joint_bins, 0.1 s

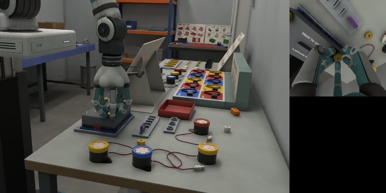R joints 16 31 126 0 22 85, 453 -112 872, 0 0 -100, -18 -98 0, 31, tips 0 -23 146, 22 -7 146, 14 19 146, -14 19 146, -22 -7 146. Torso joints 734. Base. Camera 761 -900 1168, -24 93 -28, 97 26 4

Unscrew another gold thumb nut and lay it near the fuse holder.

127 128 128 126 129 173 49 128 128 128 128 128 128 128 128 128 128 128 128 128 128 128 128 128 128 128
